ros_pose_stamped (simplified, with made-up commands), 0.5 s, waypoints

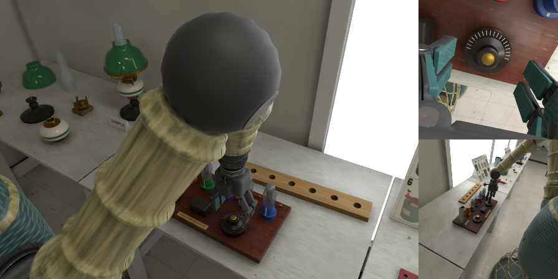R 528 -343 112, 0 0 -100, -9 -100 0, 82. Camera -33 -620 852, 67 41 -62, 48 -87 -5
pose: {position: {x: 0.5280, y: -0.3428, z: 0.1124}, orientation: {x: 0.999, y: -0.044, z: 0.000, w: 0.001}}
gripper: {position: 0.0821}

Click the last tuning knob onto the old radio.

pose: {position: {x: 0.5291, y: -0.3429, z: 0.1532}, orientation: {x: 0.999, y: -0.044, z: -0.002, w: 0.001}}
gripper: {position: 0.1119}
